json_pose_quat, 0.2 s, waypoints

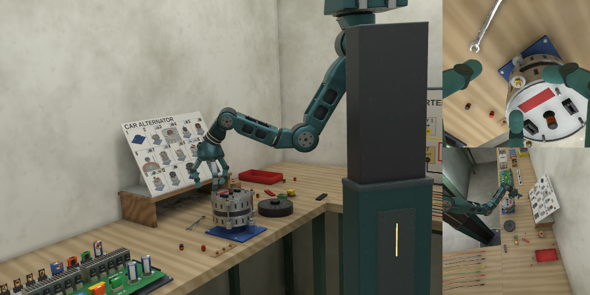R 193 478 156, 0 0 -100, -47 -88 0, 71, tips 0 -52 153, 35 20 149, -34 20 147. Base. Camera -1273 674 552, 97 -16 -18, -17 -98 -6
{"arm": {"position": [0.193, 0.478, 0.156], "rotation": [0.000, 0.970, -0.245, 0.000], "gripper": 0.071, "thumb": [0.000, -0.052, 0.153], "index": [0.035, 0.020, 0.149], "middle": [-0.034, 0.020, 0.147]}, "base": [0.000, 0.000, 0.000]}

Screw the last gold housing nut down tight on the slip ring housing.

{"arm": {"position": [0.193, 0.478, 0.152], "rotation": [0.003, 0.971, -0.240, -0.001], "gripper": 0.052, "thumb": [0.000, -0.040, 0.147], "index": [0.025, 0.014, 0.137], "middle": [-0.024, 0.014, 0.136]}}
